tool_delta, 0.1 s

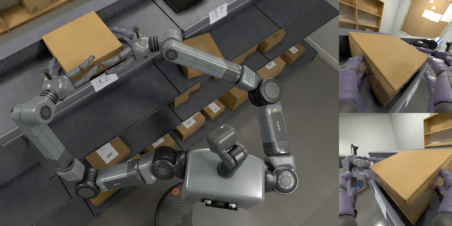R -239 956 740, -99 16 -5, -1 25 97, 151, tips 22 -109 162, 22 109 162, -22 109 162, -22 -108 163. L -361 952 670, 26 26 93, 93 -32 -17, 151, tips 22 88 175, 22 -88 176, -22 -88 176, -22 88 176. Camera 1919, 1 90 43, 100 -1 0

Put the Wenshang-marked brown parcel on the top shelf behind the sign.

R493490507506500499500t500500500i500491505m500489505r500499499 L495506505495500501490t500500500i500515504m500517505r500500500
